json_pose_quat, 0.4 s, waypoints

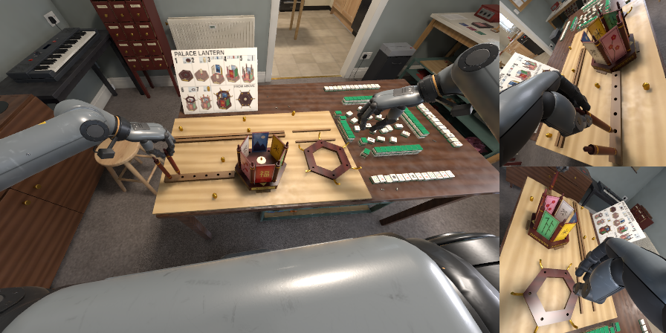R 452 -442 267, 1 0 -100, 57 82 1, 11, tips 17 33 123, 25 60 125, 6 60 124, -13 40 67. L 495 221 198, 0 0 -100, -49 87 0, 6, tips 17 -35 123, 24 -58 125, 6 -58 125, -13 -41 58. Base. Head -8 58. Camera 119 -10 646, 53 -8 -84, -14 -99 0
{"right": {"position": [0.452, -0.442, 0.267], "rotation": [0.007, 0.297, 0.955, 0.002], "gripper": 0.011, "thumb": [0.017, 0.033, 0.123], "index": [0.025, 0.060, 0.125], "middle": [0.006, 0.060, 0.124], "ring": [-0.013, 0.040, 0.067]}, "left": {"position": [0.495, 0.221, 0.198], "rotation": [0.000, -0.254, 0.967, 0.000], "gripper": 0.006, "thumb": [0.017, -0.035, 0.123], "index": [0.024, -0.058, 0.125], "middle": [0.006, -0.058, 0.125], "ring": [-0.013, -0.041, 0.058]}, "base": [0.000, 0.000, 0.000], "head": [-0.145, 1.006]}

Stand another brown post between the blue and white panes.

{"right": {"position": [0.452, -0.443, 0.267], "rotation": [0.004, 0.292, 0.956, 0.001], "gripper": 0.010, "index": [0.024, 0.060, 0.125]}, "left": {"position": [0.523, 0.136, 0.198], "rotation": [-0.003, -0.143, 0.990, -0.007], "gripper": 0.000, "thumb": [0.019, -0.052, 0.117], "index": [0.024, -0.049, 0.122], "middle": [0.006, -0.049, 0.121], "ring": [-0.013, -0.042, 0.057]}, "base": [-0.001, 0.000, 0.000]}
